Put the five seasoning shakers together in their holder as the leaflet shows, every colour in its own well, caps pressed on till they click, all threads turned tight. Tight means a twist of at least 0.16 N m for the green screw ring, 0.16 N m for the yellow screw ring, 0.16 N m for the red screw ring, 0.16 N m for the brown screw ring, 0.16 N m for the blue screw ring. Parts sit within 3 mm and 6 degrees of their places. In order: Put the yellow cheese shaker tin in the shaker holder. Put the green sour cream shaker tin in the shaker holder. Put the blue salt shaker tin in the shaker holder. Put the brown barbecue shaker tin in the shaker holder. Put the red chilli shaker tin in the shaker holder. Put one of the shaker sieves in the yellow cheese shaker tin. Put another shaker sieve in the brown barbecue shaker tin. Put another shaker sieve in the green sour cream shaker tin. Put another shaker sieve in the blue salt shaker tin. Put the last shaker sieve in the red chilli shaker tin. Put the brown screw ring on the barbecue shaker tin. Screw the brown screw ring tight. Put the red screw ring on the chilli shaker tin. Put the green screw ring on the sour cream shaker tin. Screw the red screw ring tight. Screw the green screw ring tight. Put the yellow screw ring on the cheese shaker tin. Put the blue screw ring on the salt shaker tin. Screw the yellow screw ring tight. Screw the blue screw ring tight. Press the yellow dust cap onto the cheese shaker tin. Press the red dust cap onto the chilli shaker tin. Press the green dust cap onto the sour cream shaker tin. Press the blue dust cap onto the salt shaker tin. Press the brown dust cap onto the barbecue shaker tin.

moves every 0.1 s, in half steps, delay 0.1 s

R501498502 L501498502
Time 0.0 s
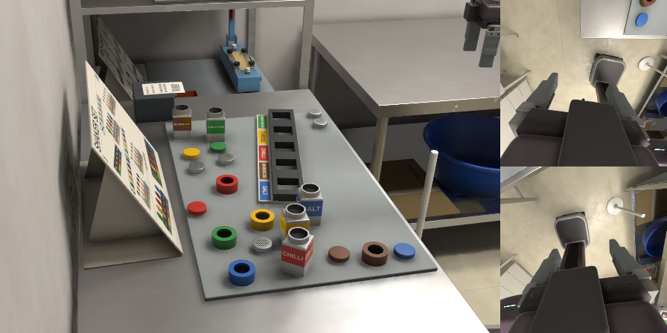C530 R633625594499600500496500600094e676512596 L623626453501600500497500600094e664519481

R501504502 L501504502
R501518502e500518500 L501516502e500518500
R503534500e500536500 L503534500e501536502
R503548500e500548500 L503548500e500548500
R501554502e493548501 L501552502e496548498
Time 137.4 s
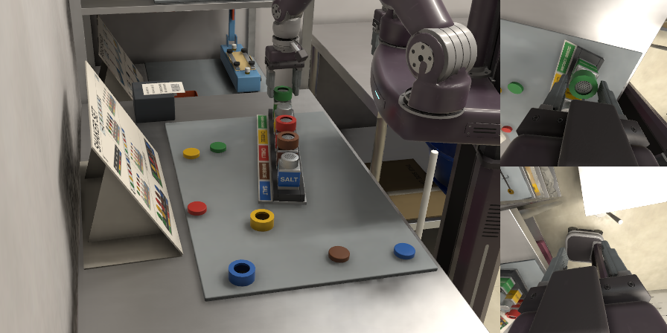C530 R608663702499600500597501523066e606543671 L528673642500600500595500532060e557570597

L499498498499390498500
L499498498500390500500
L502498499500390500500
L502498499502392499500
L502498499502392499500
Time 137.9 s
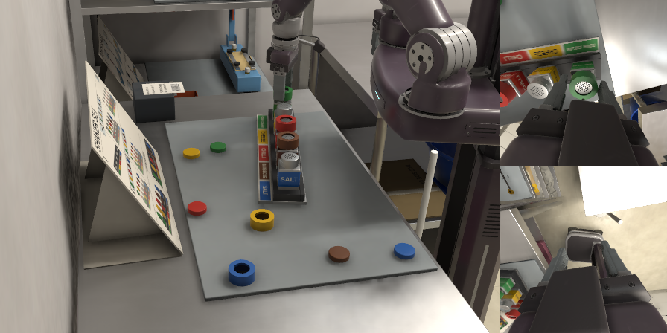C530 R608663702499600500597501523066e606543671 L528673642501600500524500597060e557570597

L500498497500390500500
L500498497499390498500
L500500497499398498500
L500500497500436500500
L502498499
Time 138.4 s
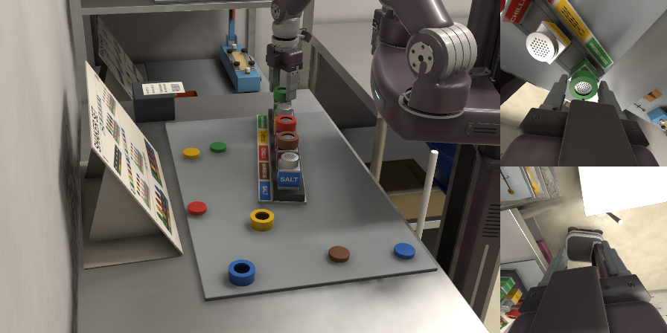C530 R608663702499600500597501523066e606543671 L528673642501600499436501577060e557570597

hold
hold
L500498497500500500487
hold
hold
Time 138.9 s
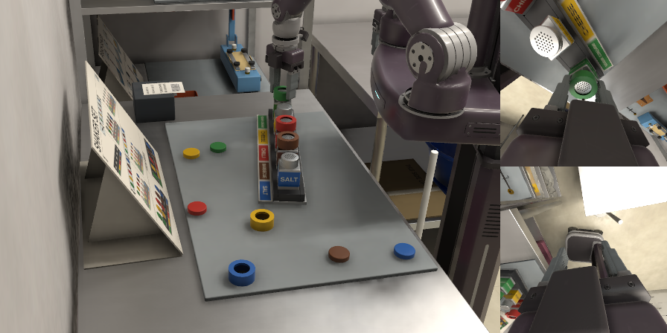C530 R608663702499600500597501523066e606543671 L528673642501600500432501574050e557570597

hold
L502500499500508500490
L502500499501542502490
L500500497501582502490
L500500497500602500500
L499500498500604500500
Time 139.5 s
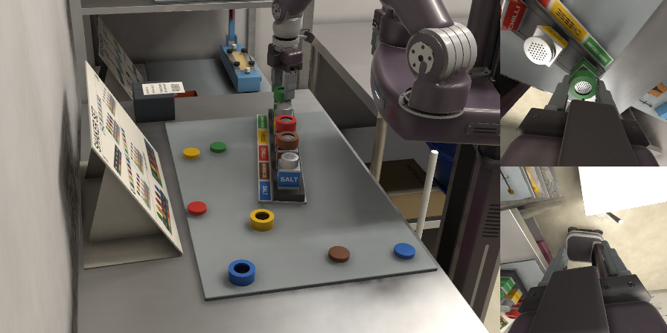C530 R608663702499600500597501523066e606543671 L528673642500600500457500590050e557570597

L500500497501606502500
L502500499501606502500
L502500499501606502500
L502500499500604500500
R502498499 L500500497500606500500
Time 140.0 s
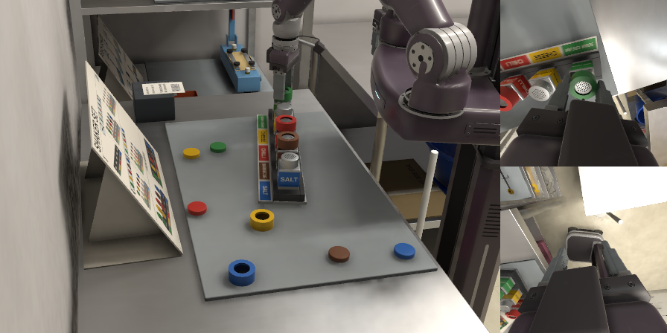C530 R608663702499600500597501523066e606543671 L528673642501600500549500587050e557570597

L500500497500606500500
L500500497501606502500
L502500499501606502500
L502500499500606500500
L502500499500606500500
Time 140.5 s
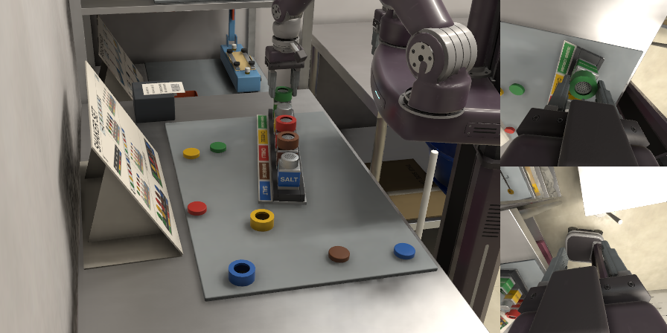C530 R608663702499600500597501523066e606543671 L528673642500600500599500511050e557570597

L500500497500606500500
L500502497503606500500
L500502497503604500500
L500502497501604502500
L500502497500606500500
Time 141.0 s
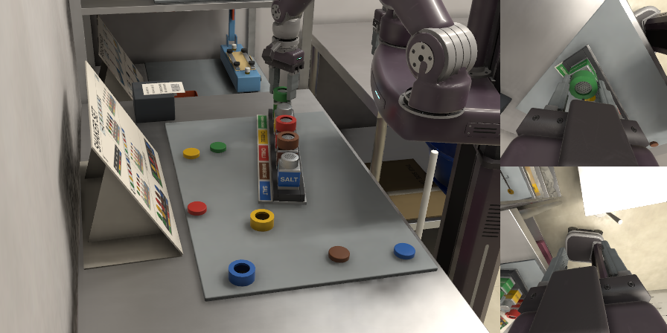C530 R608663702499600500597501523066e606543671 L528673642501600500566500425050e557570597

L500502497500606500500
L500502497501606502500
L500502497501600502500
L500500497501578502500
L499500498500548500500
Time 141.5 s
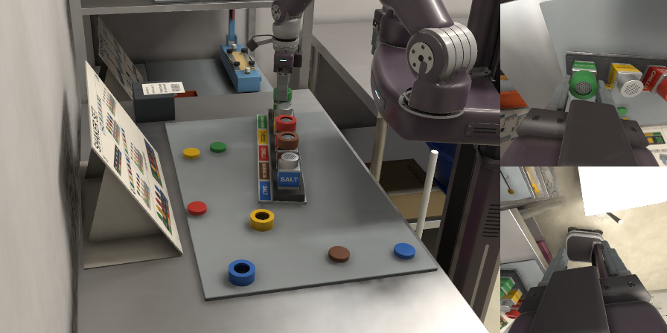C530 R608663702499600500597501523066e606543671 L528674642501600500478500403050e557571597

L499500498500530500500
L499500498500522500500
L500500497501520502500
L500500497501520502500
L499500498500518500500
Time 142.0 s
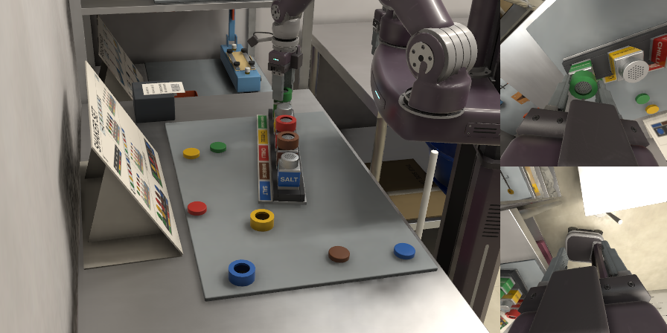C530 R608663702499600500597501523066e606543671 L528674642501600500449500414050e557571597

L499502498500518500500
L499502498501520502500
L500502497501520502500
L499500498500520500500
L499502498500518500500
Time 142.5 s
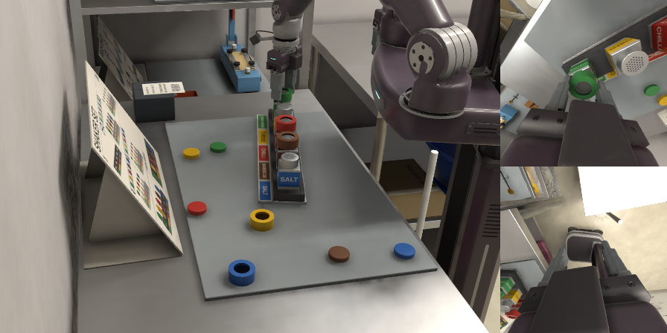C530 R608663702499600500597501523066e606543671 L528674642501600500435500424050e557571597

L499502498500512500500
hold
hold
L499498498500500500500
hold
hold
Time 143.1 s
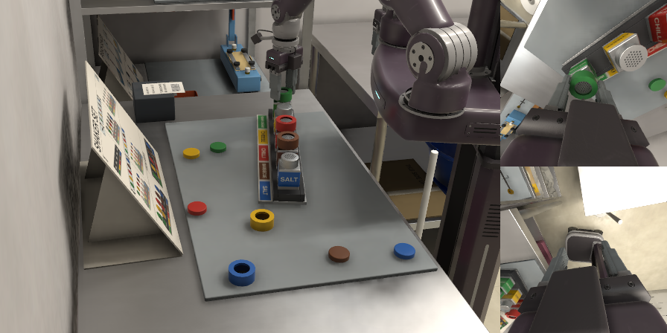C530 R608663702499600500597501523066e606543671 L528674642501600499429500430050e557571597

R500498497
L500500497500500500510
hold
hold
hold
L502498499501498502500
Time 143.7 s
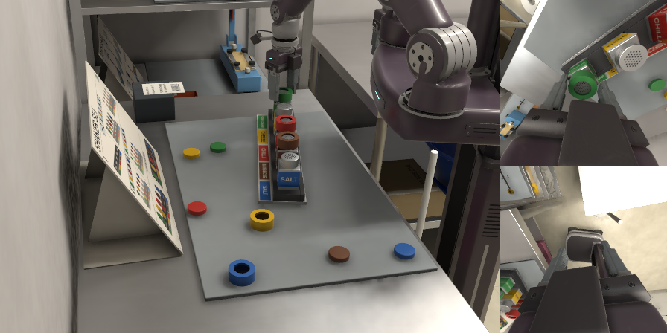C530 R608663702499600500597501523066e606543671 L528674642501600499429500430060e556571597

L502498499501466502500
L502500499500424500500
L500500497500396500500
L500500497500390500500
L500498497500390500500
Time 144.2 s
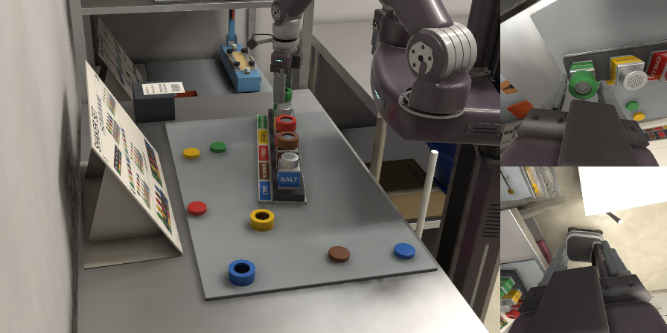C530 R608663702499600500597501523066e606543671 L528674642501600500477500403060e557571597

L502498499500390500500
L502498499500390500500
L502498499500390497500
L500498497500390497500
L500500497499390498500
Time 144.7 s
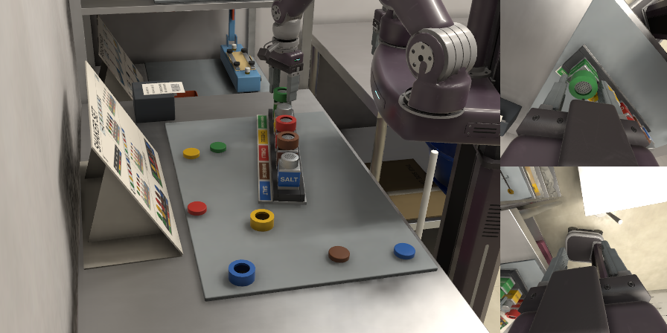C530 R608663702499600500597501523066e606543671 L528674642501600500569499428060e557571597

L500500497500390500500
L502498499500390500500
L502498499499390498500
L502498499499392498500
L500498497500424500500
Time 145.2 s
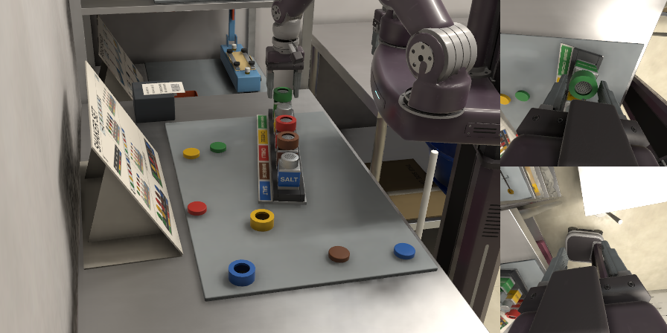C530 R608663702499600500597501523066e606543671 L528674642501600500598499518060e557571597

hold
L500500497502494499500
hold
hold
L502498499500500500487
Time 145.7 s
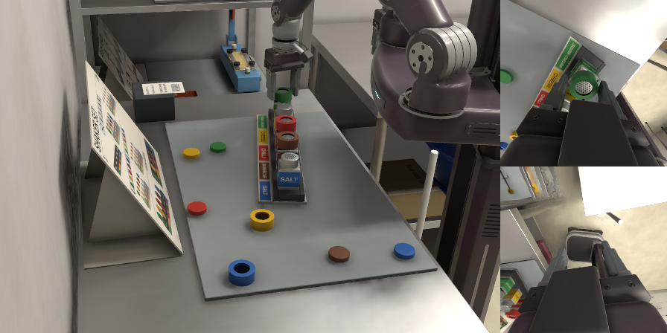C530 R608663702499600500597501523066e606543671 L528674642501600500591499542060e556571597

hold
hold
hold
L500498497500502500490
L500498497500510500490
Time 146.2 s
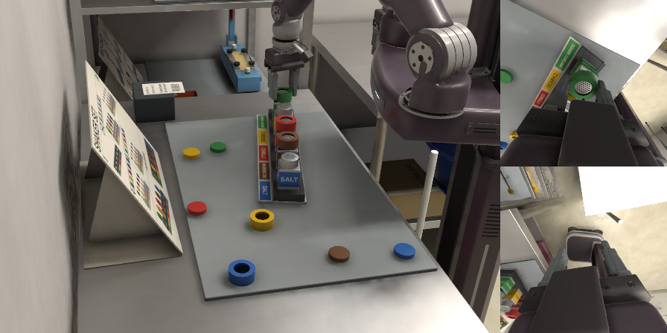C530 R608663702499600500597501523066e606543671 L528674642501600500591499542050e557571597

L500498497500520500490
L500498497500528500500
L500498497500530500500
L500498497500498500500
hold
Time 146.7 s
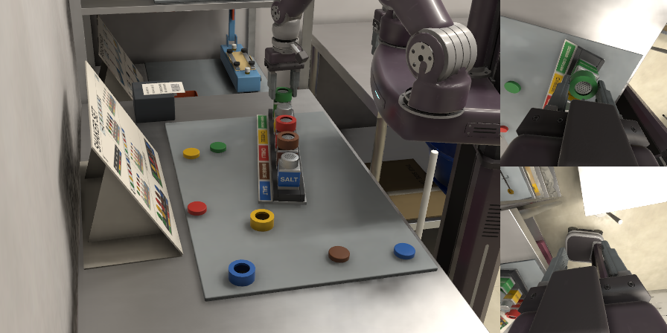C530 R608663702499600500597501523066e606543671 L528674642501600500597499525050e556571597

hold
hold
hold
L500498497500498500516
hold
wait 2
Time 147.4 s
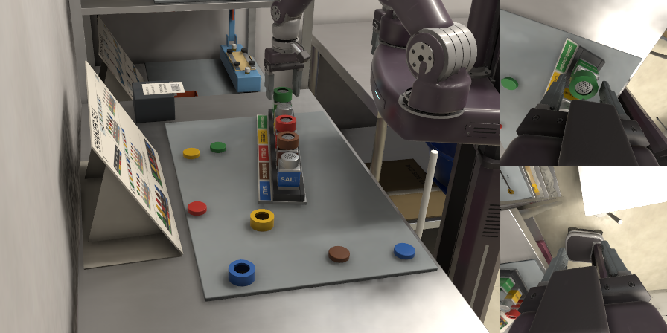C530 R608663702499600500597501523066e606543671 L528674641501600500595499532066e556571597

R502498499500502500500 L502498499
R519492495500520500500 L502486499500496500500
R539488491500544500500 L502470499500492500500
R552492488500560500500 L502464499500484500500
R557502487500564500500 L502466496500474500500
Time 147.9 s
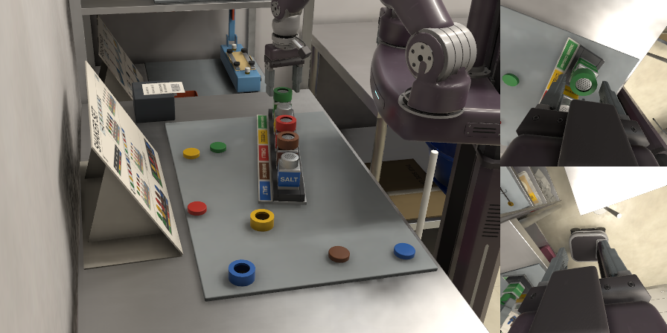C530 R613662701499600500600501502066e608542670 L528670642501600500593499536066e557569596

R539506491500546497500 L500468497500470500500
R517502496 L499470498500470500500
L499480498500480500500
R500498497500500500500
hold
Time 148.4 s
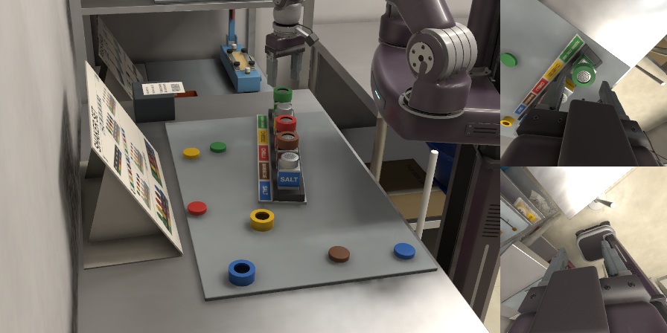C530 R620663700499600500597501476066e612542670 L528664642501600501583499555066e558564594

hold
L502498499
B499503509
B498508525
R499498496 B497514541
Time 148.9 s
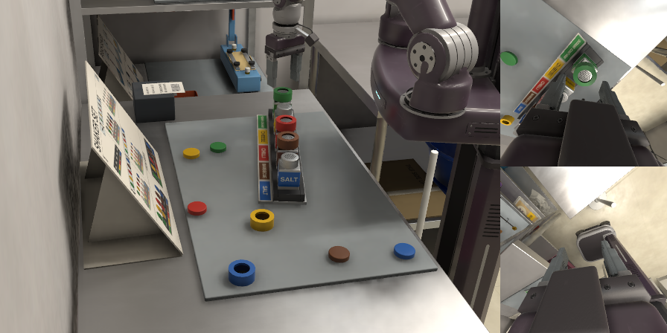C530 R618663700499600500597501478066e611542669 L527664640501600500582499557066e558564594

B496516548
B496514542
B498509526
hold
hold
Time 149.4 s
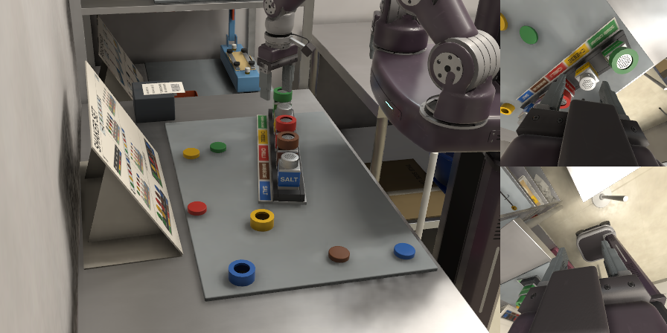C530 R604662692499600500600501490066e601543662 L522664621501600501574499567066e559564579

hold
hold
L501498492500498500500
L501498494
L502498499500500500500
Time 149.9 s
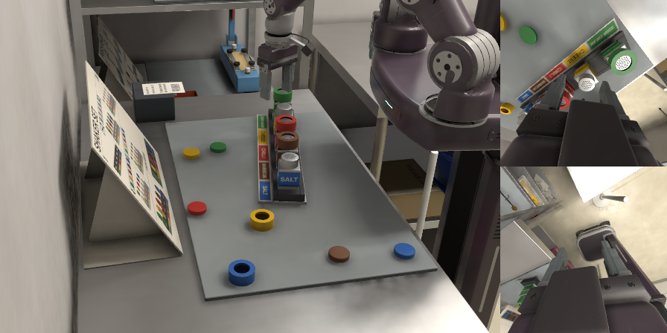C530 R604663693499600500600501490066e601542662 L522664621501600500574499567066e559564579

hold
hold
hold
R488478492500496500500 L501488473500492500500
R469462484500488500500 L501480448500484500500
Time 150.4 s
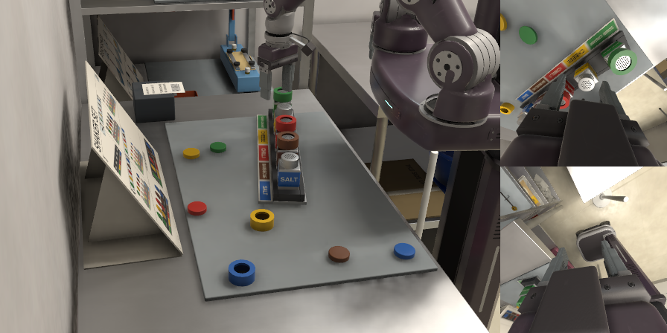C530 R604663693499600500600501491066e601543662 L522664621501600500574499567066e559564579

R432466471500472500500 L501482419500476500500
R398484457500460500500 L501494401500468500500
R377498451501452502500 L502500392500464500500
R374502451500450503500 L502502392499462498500
R374504451500448503500 L502502389499462498500
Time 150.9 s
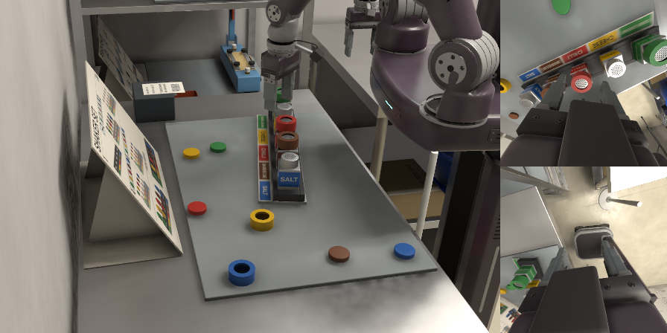C530 R581658684500600500598500521066e591538653 L523661599500600501554499584066e560554568

R376504450500450503500 L502502389497464500500
R376504444500450503500 L502502389497464500500
R378504437498448504500 L504502388497462500500
R385504426498448504500 L502500389499462498500
R393504414498450504500 L504500388499464498500
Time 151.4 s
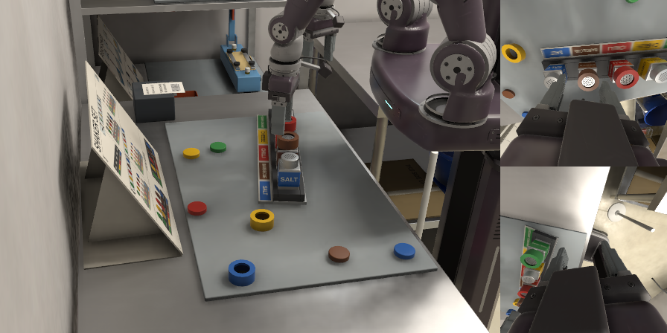C530 R549659669501600501578499562066e574539648 L523662571501600501523499597066e560548553

R403504404498450504500 L504502388497464500500
R412504393498450504500 L504502388497464500500
R427504386497450503500 L504500391497464500500
R439504379497448503500 L504500391497462500500
R450506373497448503500 L504502388497462500500
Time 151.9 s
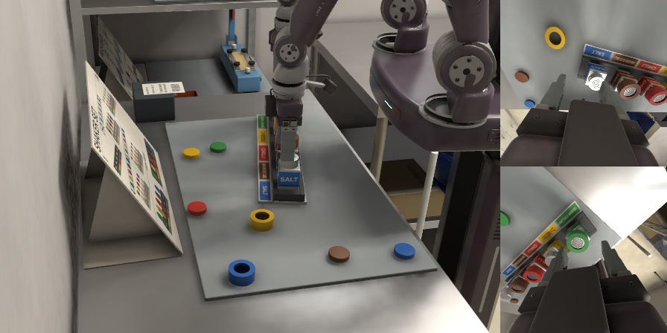C530 R526661643501600501543499590066e560542635 L524662542501600501491499600066e560545538

R460504370497450503500 L504502388497464500500
R470504366497450503500 L504500388497464500500
R479504364498450501500 L504500391497462500500
R486506364497450500500 L504500391496462501500
R488506362497448500500 L502500389496464501500
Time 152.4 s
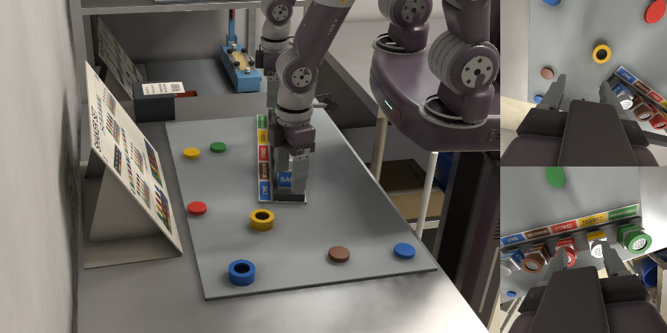C530 R518662608500600502500498600066e554544617 L525663514501600501458499591066e560545522

R488504362496450501500 L502500389497464500500
R488504365496450501500 L504500391497464500500
R486506364497450500500 L505500392497464500500
R489506364497448500500 L504500398497466500500
R488506362497448500500 L502500421497472500500
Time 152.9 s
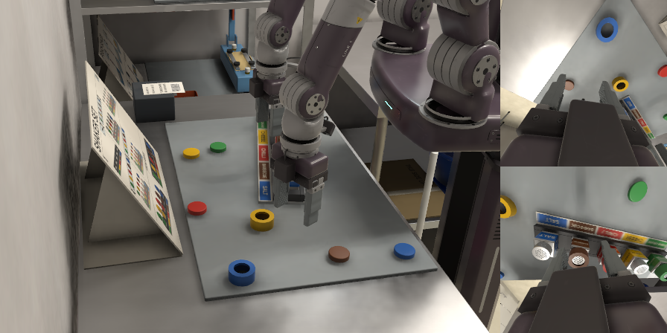C530 R515664573500600502456498590066e552551597 L526664486501600501432500573066e560548507

R488504362497450500500 L500498446497482500500
R488504365497450500500 L501498473497490500500
R488508365496448501500
R489526370496450501500 L501496502498500501500
R490546381497452500500
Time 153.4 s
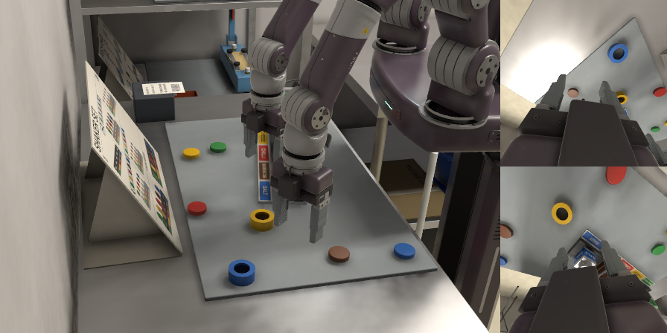C530 R512666537500600501421499561066e550563578 L526664476501600500423501564066e560550501

R495574421498462501500 L501498502
R497592461497474503500
R500576490
R500546500496496501500
R501520502
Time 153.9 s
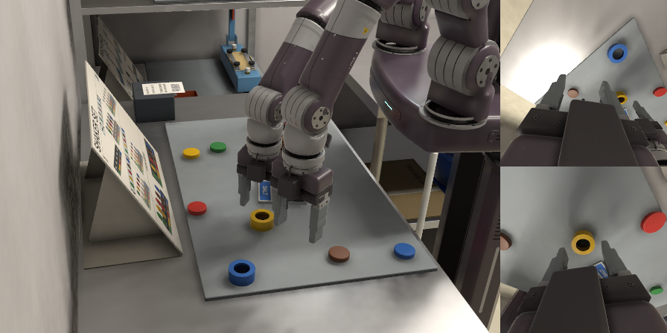C530 R510684523500600501408499540066e548585566 L526664476501600500424500565066e561550501

hold
hold
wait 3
L501498504
R502498506 L502496506
hold
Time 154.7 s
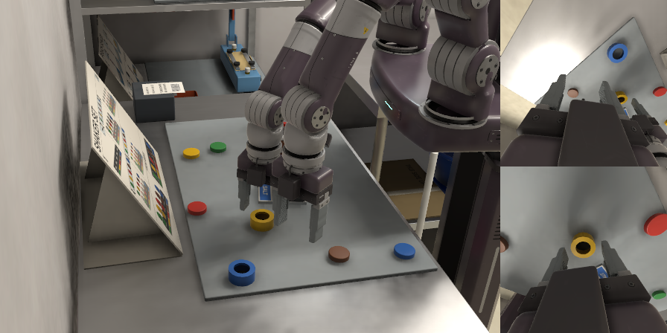C530 R510686523499600500408500540066e547587566 L526664477501600500424500565066e560550501

hold
hold
R504510502
R506520501502500499500
R506528501
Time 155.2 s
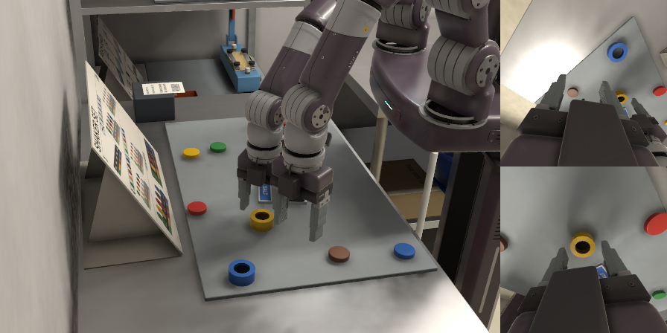C530 R511687524499600500408499540066e547587566 L526664477501600500424500565066e561550501

R503528500
R501520502
R500510503 L503498503
hold
hold
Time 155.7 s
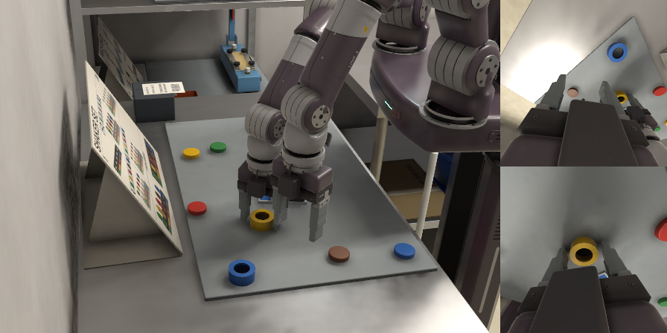C530 R511693523500600501408500540066e547593565 L526664477501600500424500565066e561550501

R504498502500500500481
hold
hold
hold
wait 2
R501466502498500501490 L480506504500502500500
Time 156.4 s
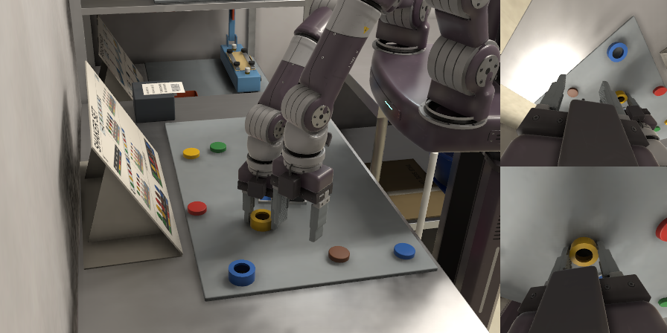C530 R511693523500600501408500540050e547593565 L526664477501600500424500565066e561550501

R501430504498498501500 L457518507500506500500
R501394507500490500500 L436540511500510500500
R505380519502478499500 L426560511498512501500
R512394555502460499500 L422572512498514501500
R518422597502446499500 L426572511500512503500
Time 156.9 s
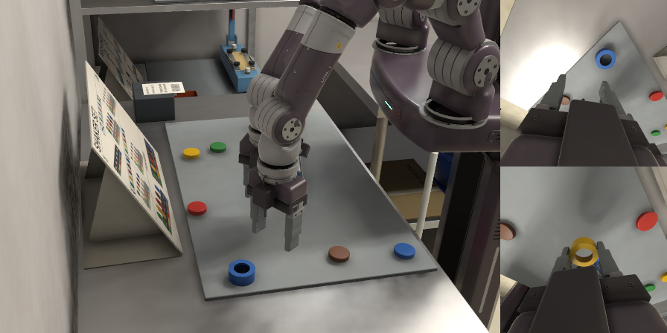C530 R511675525499600500406499533050e549577569 L514672478502600500428501569066e551559500

R525454625502438499500 L445560509500510503500
R525472635502436499500 L465548508500508503500
R528482641503436497500 L483528504
R527486636504438499500
R528486638503436500500
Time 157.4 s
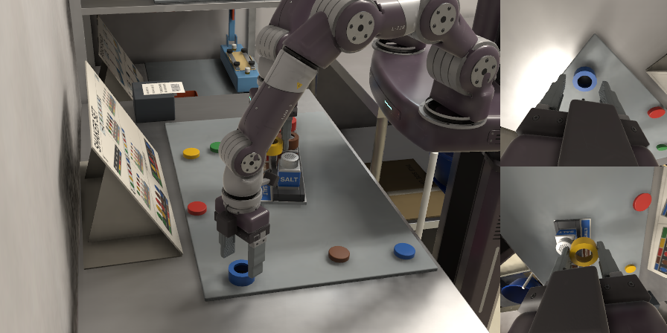C530 R516663555499600499402499480050e553555587 L501687480502600501433501575066e541575499

R528486638502436499500
R526486639502436499500
R525486637503436500500
R527486636503438500500 L501498502
R527490636503438500500
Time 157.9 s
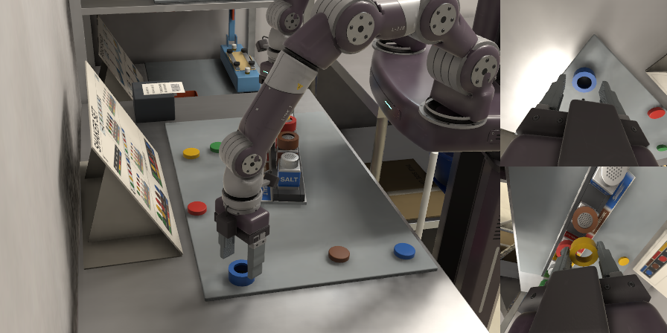C530 R522659590499600499428499430050e558544606 L501687480501600500433500575066e541575499

R526508629503438500500
R523528613503444500500
R514540574503466500500
R508540535503486500500
R503526510
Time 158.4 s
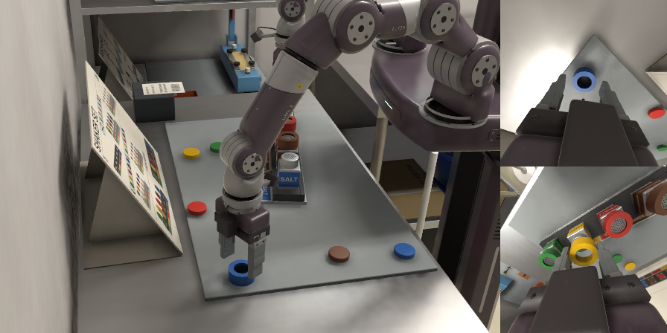C530 R527663619499600499468499405050e557543622 L501687480501600500433500575066e541575499

hold
hold
hold
hold
R498500501 L504502505
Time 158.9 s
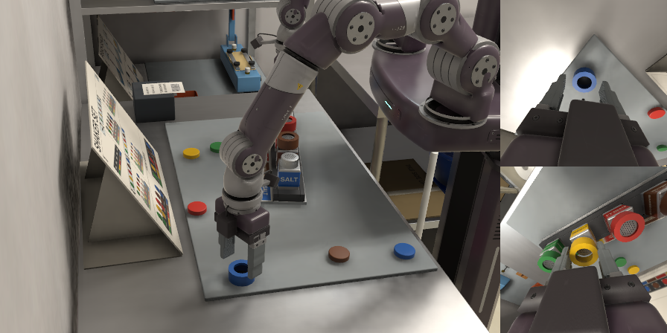C530 R527667620499600500469500405050e555545622 L501687480501600500433500575066e541575499

L504504507
R500502503 L505506509
L506506508
R501504502 L504508505
R501506502 L501510502
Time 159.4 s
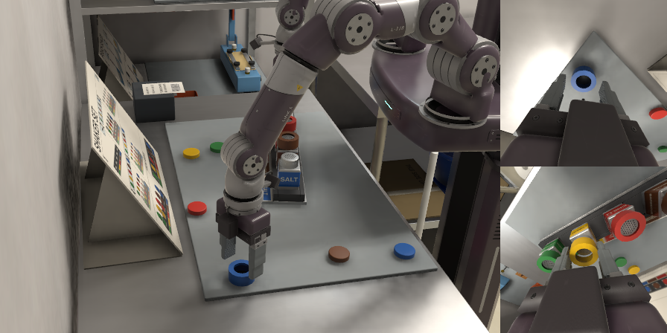C530 R526667620499600500469500405050e555546622 L502688481501600500433500575066e540575500

R501508502 L500510500
R503508500 L503510500498500501500
R503508500 L503510500
R503508500 L501510502
R501508502 L501510502
